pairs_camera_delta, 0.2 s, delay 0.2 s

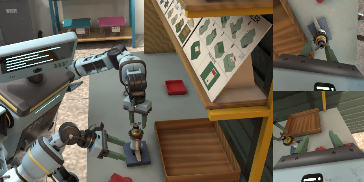R -53 219 1222, 87 35 35, 13 53 -84, 69. L 7 141 1425, 3 85 52, -88 -23 42, 46. Base. Camera 1062, -1 -85 -53

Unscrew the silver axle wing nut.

R: position x=+0 y=+0 z=+0 | L: position x=-6 y=+9 z=-15 rotation rx=+0.3 ry=+5.9 rz=+3.7 | base forward=+0 left=+0 turn_left=+0.0
